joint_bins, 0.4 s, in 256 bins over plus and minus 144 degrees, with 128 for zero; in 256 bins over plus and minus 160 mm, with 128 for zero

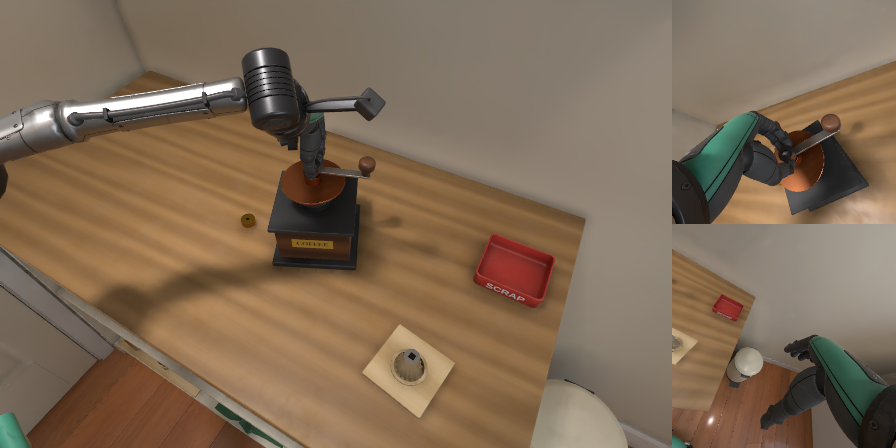R joints 104 57 -57 124 -102 103 -119, 442 -170 1130, 0 0 -100, 100 0 0, 96, tips 15 -12 123, 21 106 124, 4 106 125, -13 107 122, -28 104 102. L joints 124 66 -109 102 65 -83 77, 567 366 1004, 0 0 -100, -77 -64 0, 18, tips 15 -30 124, 23 -62 125, 6 -63 125, -10 -40 61, -21 -39 55. Torso joints 215. Base. Camera 270 3 1429, 43 46 -78, 70 -71 -3

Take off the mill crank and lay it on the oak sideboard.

128 128 128 128 128 128 128 255 128 128 128 128 128 128 128 128 128 128 128 128 128 128 128 129 127 130 127 130 126 126 7 127 128 127 128 128 127 128 128 128 128 127 126 127 128 126 128 128 128 128
